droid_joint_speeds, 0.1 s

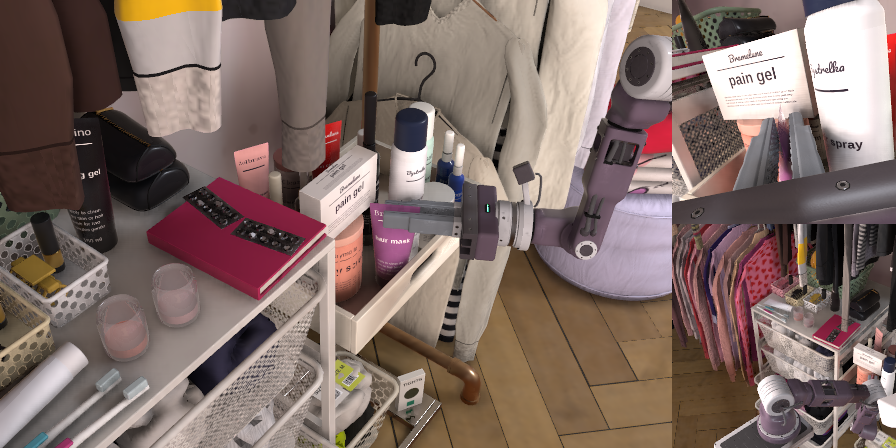R joints 19 109 15 82 -62 -83 -16, 632 102 128, 75 66 0, 66 -75 0, 13. Camera 82 695 798, 57 -50 -65, -66 -75 0

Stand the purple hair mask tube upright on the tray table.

[0.00, 0.00, 0.00, 0.00, 0.00, 0.00, 0.00, 0.74]
